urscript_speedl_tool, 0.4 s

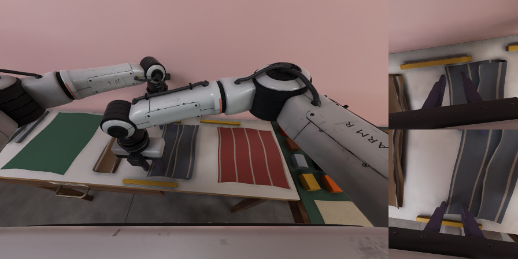R -147 453 179, 0 100 0, 100 0 -7, 41. L -122 452 371, 0 100 0, 100 0 -7, 41. Base. Head 0 52. Camera 1274, 0 79 61, 100 0 0

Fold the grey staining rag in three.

speedl(in_tool([-0.003, -0.003, 0.020, 0.00, 0.00, 0.00]), a=5) # right
rq_move(174) # right
speedl(in_tool([-0.002, -0.001, 0.020, 0.00, 0.00, 0.00]), a=5) # left
rq_move(174) # left
set_base([0.000, 0.000, 0.000])
set_head([0.00, 0.00])
